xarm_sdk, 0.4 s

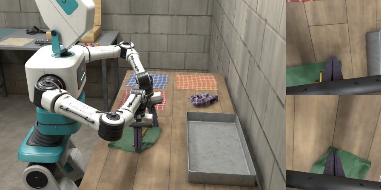R 399 -109 15, 0 0 -100, -100 9 0, 2. L 486 101 20, 26 -2 -97, 96 -9 26, 2. Base. Camera 432 -1441 876, -1 91 -41, 100 1 0
right.set_servo_cartesian([399.1, -109.2, 15.4, -179.9, -0.1, -95.4])
right.set_gripper_position(12)
left.set_servo_cartesian([486.5, 101.4, 19.6, 164.9, -0.1, 84.8])
left.set_gripper_position(11)
base.move(0.0, 0.0, 0.0)

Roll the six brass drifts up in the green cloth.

right.set_servo_cartesian([402.7, -110.7, 26.1, -180.0, -0.1, -95.4])
right.set_gripper_position(0)
left.set_servo_cartesian([487.8, 101.7, 26.1, 164.9, -0.1, 84.8])
left.set_gripper_position(0)
base.move(-0.1, 0.0, 0.0)
